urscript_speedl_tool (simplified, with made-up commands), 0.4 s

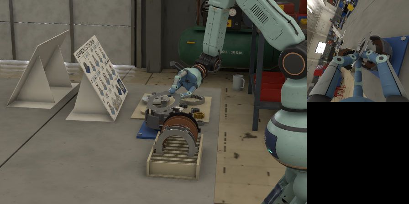R 79 511 1798, -60 29 -75, 18 96 22, 7, tips 0 -4 145, 13 9 147, -12 9 147. Base. Camera 644, 0 29 96, 100 -1 0

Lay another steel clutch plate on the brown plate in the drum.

speedl(in_tool([0.002, 0.009, 0.003, 0.02, 0.00, 0.00]), a=5)
rq_move(245)
set_thumb([0.000, 0.000, 0.000])
set_index([0.000, 0.000, 0.000])
set_middle([0.000, 0.000, 0.000])
set_base([0.000, 0.000, 0.000])
